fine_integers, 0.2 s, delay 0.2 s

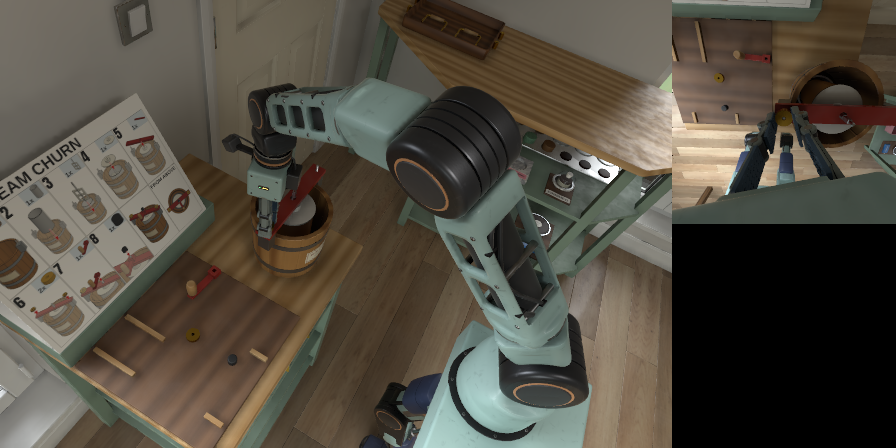R 525 -92 1025, 0 0 -100, 30 -95 0, 26. Base. Camera 239 382 1749, 19 -59 -78, -86 -48 16
52545,-9210,102520,-31030,-4826,-40,2629,0,0,0

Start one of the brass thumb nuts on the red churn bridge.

52449,-9183,102621,-31131,4167,-64,3749,-6,-17,-1
